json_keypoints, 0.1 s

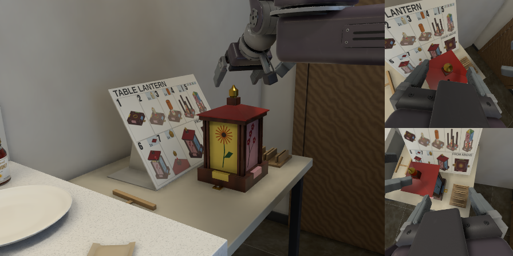R 345 -127 295, 53 40 -75, 59 -80 0, 94. L 355 52 284, 71 -31 -63, -41 -91 0, 94. Base. Camera -243 681 387, 75 -60 -26, -63 -78 -3
{"right": {"points": [281.4, -174.1, 385.2, 311.2, -80.8, 295.5, 378.9, -172.4, 295.0]}, "left": {"points": [270.3, 90.0, 360.5, 331.8, 0.3, 284.3, 378.4, 104.4, 284.6]}, "base": [0.0, 0.0, 0.000]}

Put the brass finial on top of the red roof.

{"right": {"points": [282.9, -174.3, 384.7, 312.5, -80.9, 295.0, 380.3, -172.6, 294.5]}, "left": {"points": [271.6, 89.9, 359.9, 333.2, 0.2, 283.8, 379.7, 104.2, 284.1]}, "base": [-4.8, 0.0, 0.000]}
